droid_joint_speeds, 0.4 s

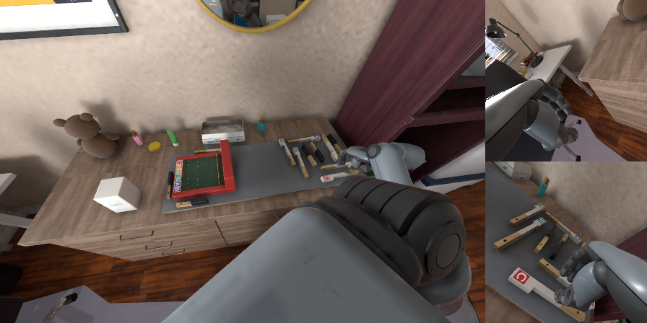R joints -44 18 53 120 56 -65 -17, 171 -661 82, 1 0 -100, 90 -44 1, 23, tips 17 27 124, 25 67 124, 6 66 124, -13 40 67. L joints -35 71 16 127 40 -58 56, 440 453 175, 1 -1 -100, -90 -43 -1, 23, tips 17 -27 124, 25 -67 125, 6 -67 125, -14 -68 121. Torso joints 699. Base. Head -38 52. Camera 110 -81 649, 49 -36 -79, -61 -79 -2

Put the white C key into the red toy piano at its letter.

[0.01, -0.04, -0.03, -0.08, -0.02, 0.07, -0.07, 0.76, 0.000, 0.000, 0.000, 0.000, 0.000, 0.000, 0.000, 0.000, 0.000, 0.000, 0.000, 0.000, 0.00, 0.00, 0.00, 0.00, 0.00, 0.00, 0.00, 0.76, 0.000, 0.000, 0.000, 0.000, 0.000, 0.000, 0.000, 0.000, 0.000, 0.000, 0.000, 0.000, 0.000, 0.000, 0.000, 0.000, 0.00, 0.00]
